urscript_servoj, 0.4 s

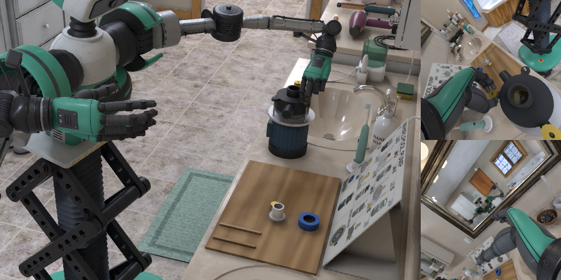R joints 21 51 40 117 -80 67 -111, 426 -333 585, 31 95 -4, 95 -31 6, 96, tips 15 -12 123, 21 106 124, 4 106 125, -13 107 122, -28 104 102. L joints 96 62 -98 34 130 -102 -112, 461 540 228, -1 0 -100, -5 100 0, 17, tips 16 -30 124, 24 -63 125, 5 -63 125, -10 -43 56, -22 -41 51. Torso joints 283. Base. Camera 1015 -1106 1077, -41 75 -51, 87 50 4
servoj([0.3594, 0.8956, 0.6905, 2.0392, -1.4005, 1.1777, -1.9432]) # right
rq_move(0) # right
set_thumb([0.015, -0.012, 0.123]) # right
set_index([0.021, 0.106, 0.124]) # right
set_middle([0.004, 0.106, 0.125]) # right
set_ring([-0.013, 0.107, 0.122]) # right
set_little([-0.028, 0.104, 0.102]) # right
servoj([1.6689, 1.0787, -1.7094, 0.5924, 2.2631, -1.7860, -1.9633]) # left
rq_move(209) # left
set_thumb([0.016, -0.030, 0.124]) # left
set_index([0.024, -0.063, 0.125]) # left
set_middle([0.005, -0.063, 0.125]) # left
set_ring([-0.010, -0.043, 0.056]) # left
set_little([-0.022, -0.041, 0.051]) # left
set_torso([0.283])
set_base([0.000, 0.000, 0.0000])

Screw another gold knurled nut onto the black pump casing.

servoj([0.3588, 0.8947, 0.6918, 2.0393, -1.4001, 1.1785, -1.9438]) # right
servoj([1.6740, 1.4064, -1.6583, 1.0990, 2.2251, -1.3432, -1.3532]) # left
rq_move(194) # left
set_thumb([0.015, -0.027, 0.124]) # left
set_index([0.024, -0.065, 0.125]) # left
set_middle([0.005, -0.066, 0.125]) # left
set_ring([-0.010, -0.041, 0.056]) # left
set_little([-0.021, -0.041, 0.051]) # left
